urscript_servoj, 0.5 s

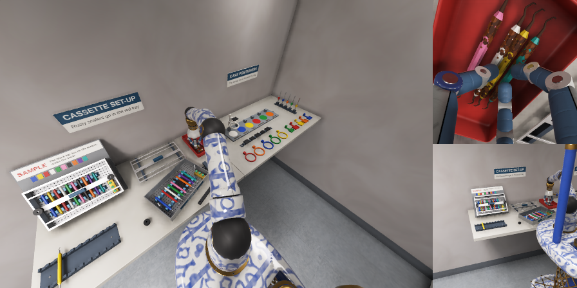R joints 32 64 21 55 -22 65 -101, 634 -237 29, 0 -1 -100, 2 100 -1, 17, tips 0 -17 147, 14 8 146, -14 8 146. Torso joints 557. Base. Camera 3 99 734, 55 -45 -71, -64 -77 0
servoj([0.5546, 1.1101, 0.3737, 0.9539, -0.3778, 1.1299, -1.7625])
rq_move(224)
set_thumb([0.000, -0.017, 0.147])
set_index([0.014, 0.008, 0.146])
set_middle([-0.014, 0.008, 0.146])
set_torso([0.557])
set_base([0.000, 0.000, 0.0000])

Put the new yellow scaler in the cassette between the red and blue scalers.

servoj([0.5464, 0.9933, 0.3873, 1.0216, -0.3573, 1.1806, -1.7343])
rq_move(223)
set_index([0.015, 0.008, 0.147])
set_middle([-0.015, 0.008, 0.146])
set_base([0.000, 0.000, 0.0002])
